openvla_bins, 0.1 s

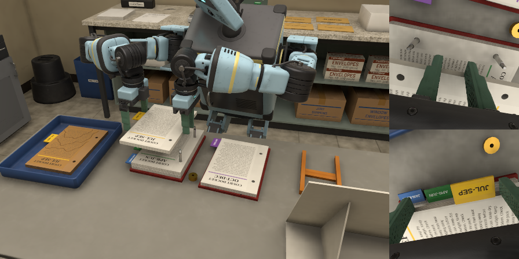R -190 -38 1037, -2 84 55, 33 -51 79, 109. L -19 -8 990, 3 85 53, -32 51 -80, 29. Base. Camera 632, -1 -85 -53

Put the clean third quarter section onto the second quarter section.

129 128 128 128 128 128 252 128 128 128 128 128 128 68 128 128 128
